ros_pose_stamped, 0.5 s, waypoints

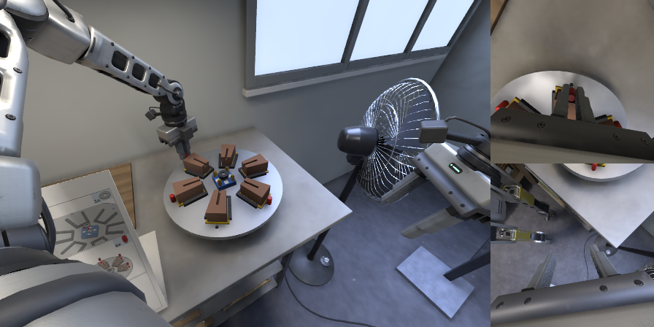R 408 -114 1077, -12 32 -94, 93 36 0, 60. L 445 446 976, 0 0 -100, 100 -6 0, 12. Base. Head 28 41. Camera 115 40 1351, 67 36 -65, 47 -88 0
right_pose: {position: {x: 0.4083, y: -0.1140, z: 1.0765}, orientation: {x: -0.557, y: -0.813, z: -0.099, w: 0.141}}
right_gripper: {position: 0.0604}
left_pose: {position: {x: 0.4455, y: 0.4455, z: 0.9758}, orientation: {x: 0.729, y: 0.684, z: -0.002, w: 0.000}}
left_gripper: {position: 0.0124}
base: {forward: 0.0000, left: 0.0000, turn_left: 0.000}
head: {pan: 0.490, tilt: 0.708}

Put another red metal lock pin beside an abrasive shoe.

right_pose: {position: {x: 0.4081, y: -0.1140, z: 1.0765}, orientation: {x: -0.557, y: -0.813, z: -0.099, w: 0.142}}
left_pose: {position: {x: 0.4448, y: 0.4467, z: 0.9674}, orientation: {x: 0.730, y: 0.684, z: 0.000, w: 0.001}}
left_gripper: {position: 0.0000}
head: {pan: 0.489, tilt: 0.707}
